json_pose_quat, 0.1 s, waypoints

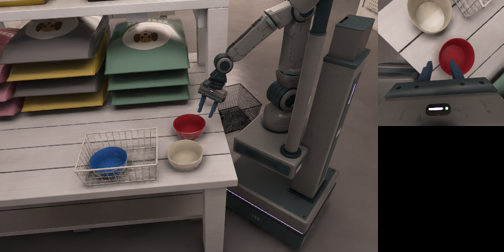R 268 300 699, 13 37 -92, 97 14 19, 44. Camera -380 1130 1441, 53 -59 -61, -76 -65 -4
{"arm": {"position": [0.268, 0.300, 0.699], "rotation": [0.070, -0.629, -0.752, -0.185], "gripper": 0.044}}

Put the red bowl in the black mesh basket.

{"arm": {"position": [0.269, 0.301, 0.662]}}
